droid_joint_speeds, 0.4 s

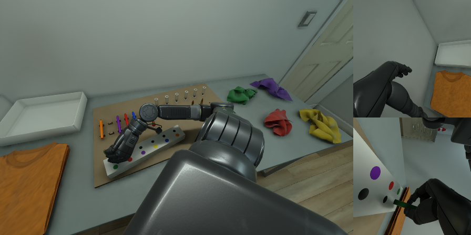R joints 7 57 -19 127 101 -52 -121, 354 -132 897, 67 51 -54, -61 79 -1, 1, tips 19 34 125, 19 56 126, 6 45 63, -10 43 56, -22 42 51. L joints 122 17 -52 58 63 -115 33, 523 153 1373, 0 0 -100, -100 0 0, 96, tips 15 12 123, 21 -106 124, 4 -106 125, -13 -107 122, -28 -104 102. Torso joints 282. Base. Head -61 48. Camera 54 -69 1369, 29 -59 -76, -87 -49 4

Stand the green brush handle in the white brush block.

[-0.03, -0.01, -0.01, -0.02, 0.00, 0.01, -0.04, 1.00, 0.001, -0.002, 0.001, -0.002, 0.010, 0.006, 0.000, 0.000, 0.000, 0.000, 0.000, 0.000, 0.000, 0.000, 0.000, 0.00, 0.00, 0.00, 0.00, 0.00, 0.00, 0.00, 0.00, 0.000, 0.000, 0.000, 0.000, 0.000, 0.000, 0.000, 0.000, 0.000, 0.000, 0.000, 0.000, 0.000, 0.000, 0.000, 0.000, 0.000, 0.000, 0.000, 0.00, 0.00]
